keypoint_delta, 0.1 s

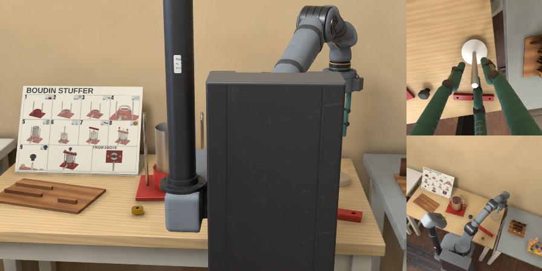R 402 560 1711, 0 100 0, 91 0 41, 43. Base. Camera 723, 0 31 95, 100 1 0

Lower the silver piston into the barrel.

R500500500531500514468500486 B500500500
